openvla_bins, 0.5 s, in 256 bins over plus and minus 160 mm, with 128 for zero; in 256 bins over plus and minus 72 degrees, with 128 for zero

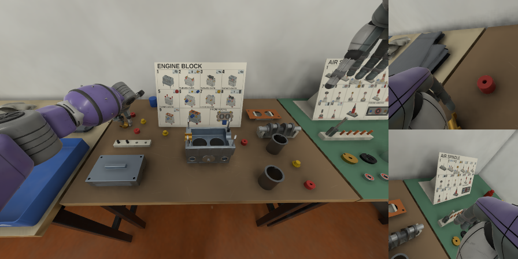R 335 -117 288, 0 71 71, 87 -35 35, 96, tips 15 -12 123, 21 106 124, 4 106 125, -12 107 122. L -351 -37 666, 0 71 71, 89 32 -32, 26, tips 15 -19 124, 15 -75 125, 6 -44 74, -10 -41 66. Base. Head 0 45. Camera 1265, 0 -71 -71

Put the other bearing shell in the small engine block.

128 128 128 128 128 128 255 128 128 128 128 128 128 128 128 128 128 128 128 128 128 128 128 128 128 51 128 125 129 128 132 128 128 128 128 128 128 128 128 128 128 128 128
